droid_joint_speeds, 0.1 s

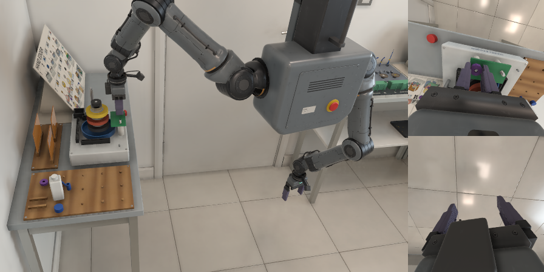R joints -22 10 -9 67 -8 -43 12, 170 -271 378, 0 0 -100, 11 -99 0, 94. L joints -19 138 -24 110 -30 28 -156, 363 553 932, 0 0 -100, -99 16 0, 26. Torso joints 348. Base. Camera -875 790 1777, 71 -35 -61, -39 -92 8

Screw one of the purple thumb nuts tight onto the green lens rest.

[0.00, 0.00, 0.00, 0.00, 0.00, 0.00, 0.00, 0.00, 0.00, -0.01, 0.01, -0.01, 0.00, 0.00, -0.03, 0.57, 0.000, 0.000, 0.000, 0.00]
